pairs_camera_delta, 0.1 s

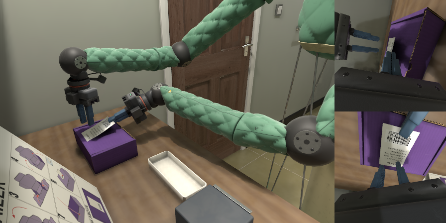R -284 33 747, 4 92 40, 87 17 -46, 29. L -207 34 788, -87 48 -12, 34 75 57, 0. Base. Camera 451, -6 -91 -42

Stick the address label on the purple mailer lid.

R: position x=+2 y=+24 z=+7 rotation rx=+0.0 ry=+0.0 rz=+0.0 | L: position x=+0 y=+0 z=+0 grip=-1 | base forward=+0 left=+0 turn_left=+0.0
